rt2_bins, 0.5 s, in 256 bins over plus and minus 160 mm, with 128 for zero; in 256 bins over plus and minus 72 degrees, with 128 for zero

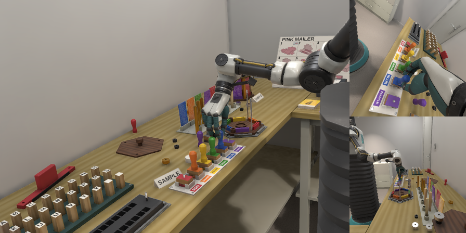R 472 -369 85, 0 0 -100, 34 94 0, 19, tips 15 29 125, 24 63 126, 6 63 125, -10 40 66, -21 39 59. Base. Camera 146 743 546, 38 -87 -32, -92 -37 -10

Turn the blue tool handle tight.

0 127 128 125 128 128 60 254 130 145 122 126 120 125 128 122 125 128 128 126 128 128 127 128 128 128
